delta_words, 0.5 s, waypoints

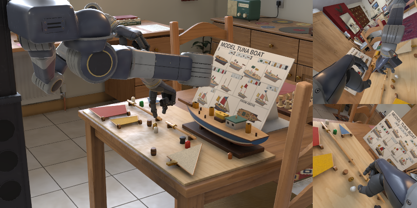R 11 569 1581, 0 100 -1, 62 1 78, 21, tips 15 20 124, 15 69 126, 6 43 74, -10 40 66, -21 39 59. L -70 388 1661, 32 94 -11, -89 34 30, 30, tips 15 -24 124, 24 -70 125, 7 -70 126, -10 -40 66, -21 -39 59. Base. Camera 651, 0 32 95, 100 1 0

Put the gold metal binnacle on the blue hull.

R left 20 down 24 away 14 cw 5 close 10t500507499i500495499m500500500r500500499l500500499 L right 0 close 1t500499500i500500500m500500500r500500500l500500500 B500500500
